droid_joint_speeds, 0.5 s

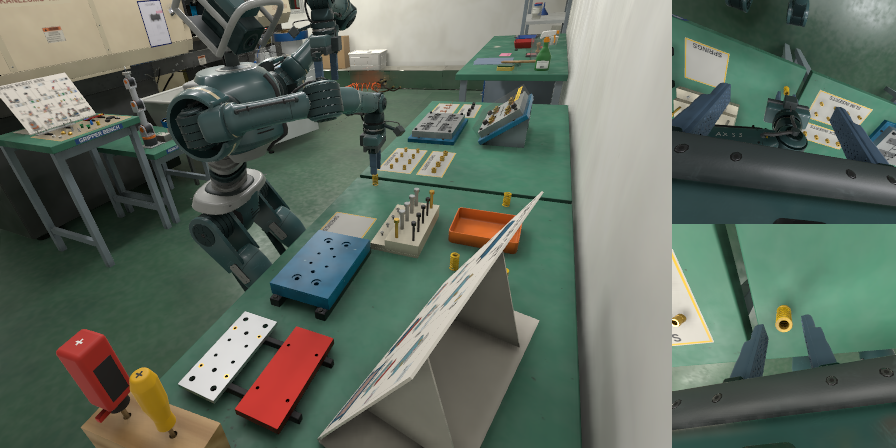R joints 99 -12 -108 76 -76 74 -95, 393 139 61, 0 -1 -100, -1 -100 1, 38. L joints 137 36 -89 117 -43 97 -95, 270 103 346, 0 0 -100, 0 100 0, 110. Torso joints 353. Base. Camera 681 -989 565, -31 79 -52, 94 32 -9

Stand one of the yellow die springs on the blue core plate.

[-0.10, -0.02, -0.08, -0.03, -0.07, -0.08, 0.01, 0.65, 0.00, 0.00, 0.00, 0.00, 0.00, 0.00, 0.00, 0.00, 0.000, 0.000, 0.000, 0.000]
